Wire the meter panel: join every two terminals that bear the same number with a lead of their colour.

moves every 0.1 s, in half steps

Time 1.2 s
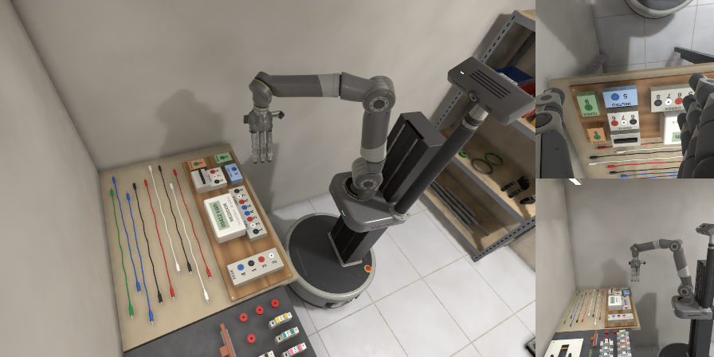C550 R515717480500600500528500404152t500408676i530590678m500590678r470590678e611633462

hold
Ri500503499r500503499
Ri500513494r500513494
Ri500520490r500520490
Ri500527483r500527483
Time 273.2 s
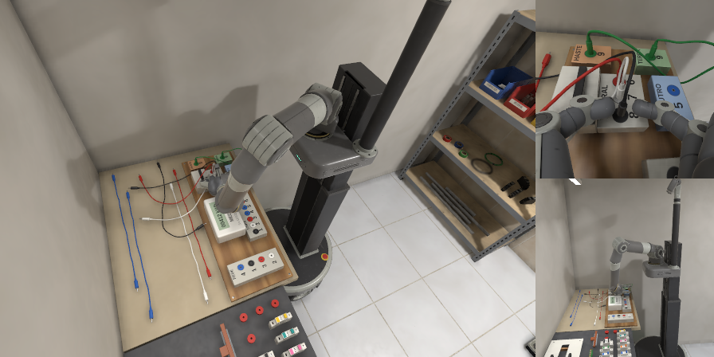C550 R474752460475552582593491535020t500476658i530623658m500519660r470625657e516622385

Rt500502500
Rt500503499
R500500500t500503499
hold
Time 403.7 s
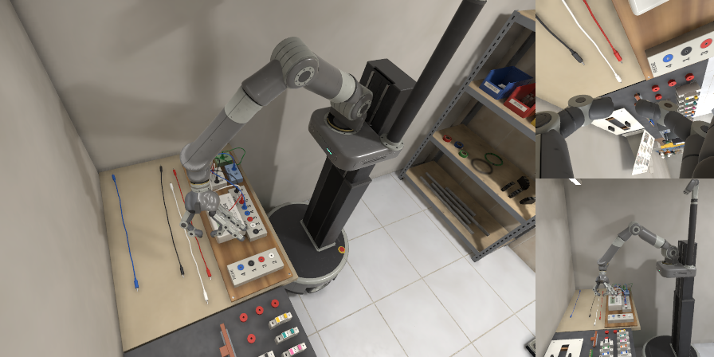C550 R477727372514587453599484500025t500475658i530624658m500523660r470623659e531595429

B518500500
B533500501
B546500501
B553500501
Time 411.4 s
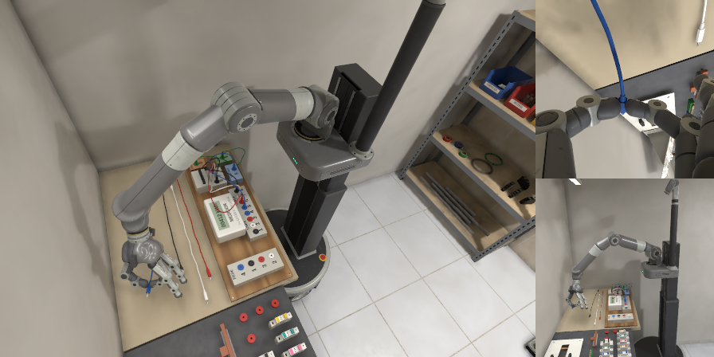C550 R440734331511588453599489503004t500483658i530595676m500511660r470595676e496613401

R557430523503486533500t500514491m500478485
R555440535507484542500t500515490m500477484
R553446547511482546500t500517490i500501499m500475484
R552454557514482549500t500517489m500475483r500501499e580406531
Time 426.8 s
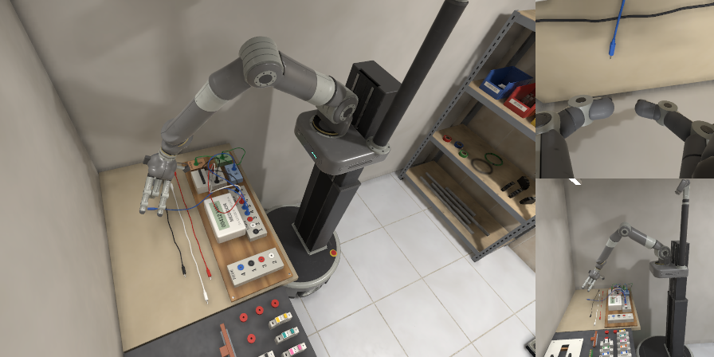C550 R416733421457588478527489404024t500475658i530625657m500522660r470625657e510598429

R471606502490496496500
R482598499496496499500
R490584498
R496566499
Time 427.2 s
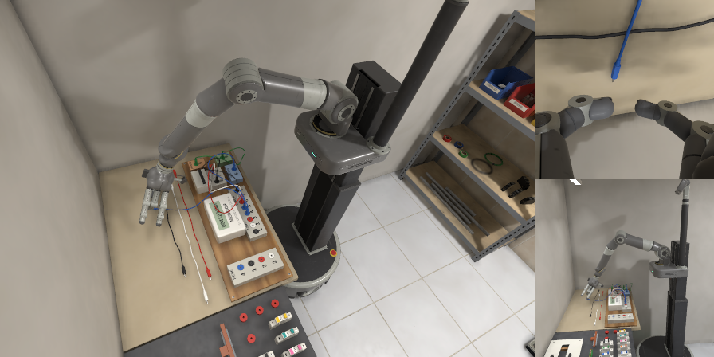C550 R411754421460587473529484406024t500475658i530625657m500522660r470625657e498615433

R500548498
R502526498
hold
hold
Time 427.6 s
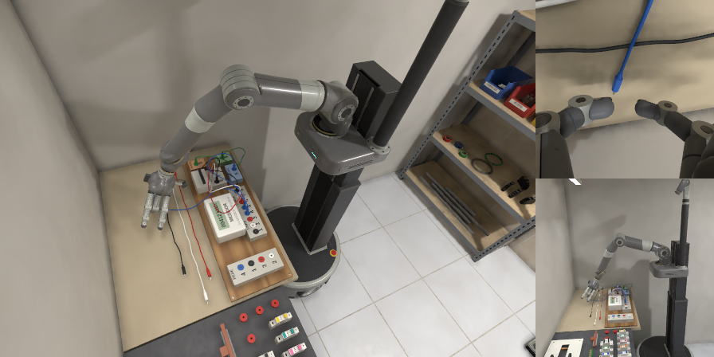C550 R411761421459587473529484406024t500475658i530625657m500522660r470625657e496620433

R500514502
R501530504
R501534506
R499530504
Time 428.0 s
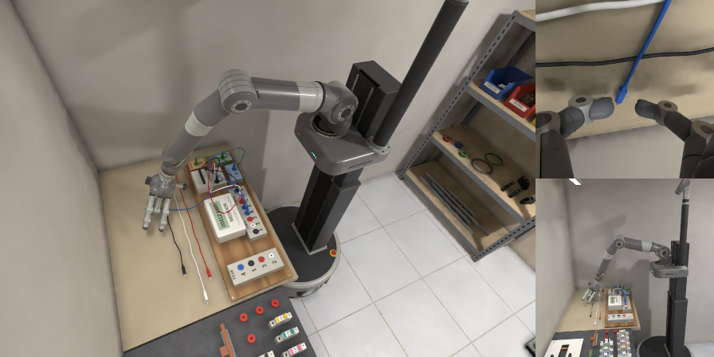C550 R411766422459587473529484406024t500475658i530625657m500522660r470625657e495624433

R502524500
R502518498
R500508500
hold
Rt500499501
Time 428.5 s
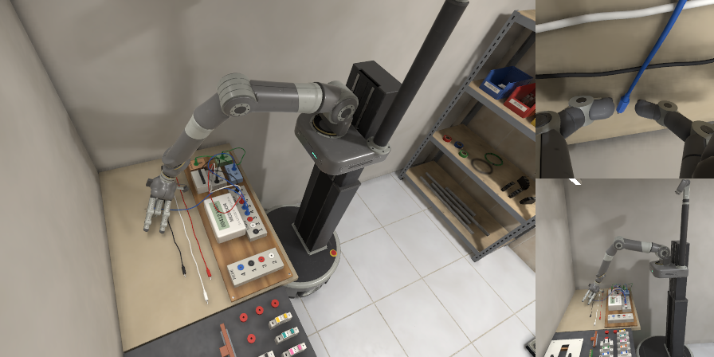C550 R411769422459587473529485406023t500476657i530625657m500522660r470625657e494627433

hold
Rt500503501m500496500
Rt500504501
Rm500495500
Rt500503501m500495501
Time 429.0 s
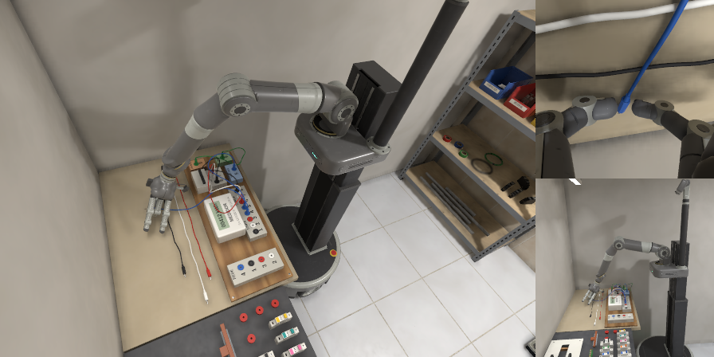C550 R411769422459587473529485406015t500479657i530625657m500518660r470625657e494627433

Rt500503500m500495500
Rt500503501m500495500
Rt500503501m500495500
Rt500503500m500495500
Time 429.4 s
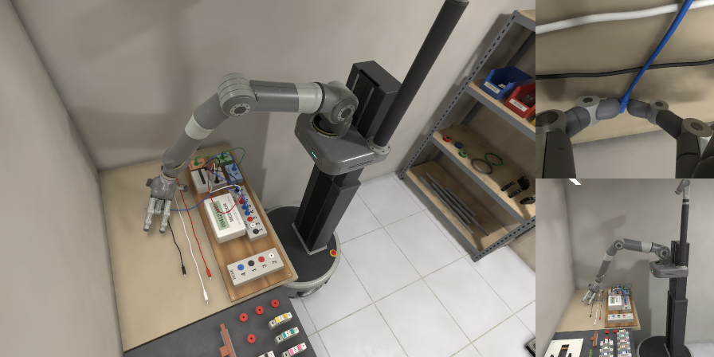C550 R411769422459587473529485406006t500483658i530625657m500512660r470625657e494627433

Rt500499500m500499500
Rt500502498i500498502m500496497r500499501
Ri500495504r500497503
Rt500503499i500494505m500495498r500496504
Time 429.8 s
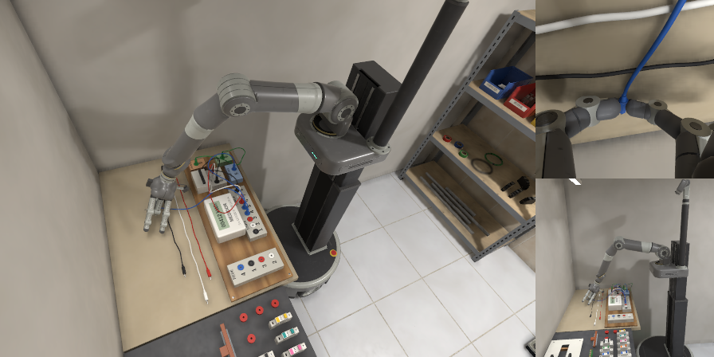C550 R411769422459587473529485406005t500483657i530623658m500511660r470624658e494627433

Rt500503499i500493505m500495498r500495504
Rt500504499i500494505m500494497r500495504
Ri500494504m500493496r500497502
Rt500505498i500494504m500492496r500499501
